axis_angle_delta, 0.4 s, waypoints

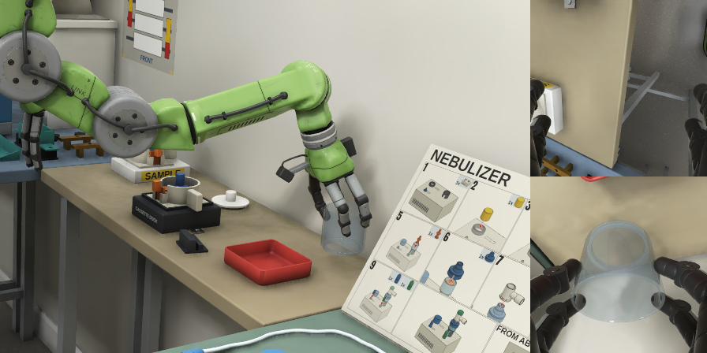R 588 -403 98, 38 -15 -91, 37 93 0, 63, tips 19 -40 146, 18 39 146, -18 39 146, -18 -40 146. L 363 144 122, 42 -8 -91, -91 5 -42, 126, tips 18 74 147, 18 -74 147, -18 -74 147, -18 74 147. Base. Camera -558 -1338 579, 68 68 -28, 72 -69 9

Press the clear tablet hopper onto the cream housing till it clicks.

right position: -3.9 14.9 4.5; rotation: -0.02 0.11 0.99 6.4; gripper: 4.8; thumb: 0.0 2.9 -0.7; index: 0.0 -4.3 -1.5; middle: 0.0 -4.2 -1.4; ring: 0.0 4.3 -1.3
left position: 0.0 0.1 0.0; rotation: -0.99 -0.09 -0.12 0.1; index: 0.0 0.0 0.0; middle: 0.0 0.0 0.0
base: 0.0 0.0 0.0
